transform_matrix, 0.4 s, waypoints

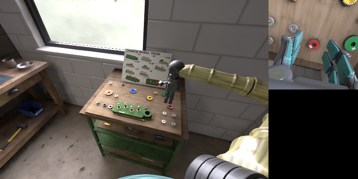R 520 -534 111, 1 1 -100, 70 -71 0, 55. Base. Head -29 40. Camera 124 -43 674, 67 -38 -64, -49 -87 0
matrix: 0.710 0.704 0.007 0.520 0.704 -0.710 0.011 -0.534 0.013 -0.003 -1.000 0.111; gripper: 0.055
base: 0.000 0.000 0.000
head: -0.513 0.695

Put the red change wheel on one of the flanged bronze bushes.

matrix: 0.711 0.703 0.001 0.507 0.703 -0.711 0.001 -0.562 0.002 0.000 -1.000 0.068
head: -0.512 0.694
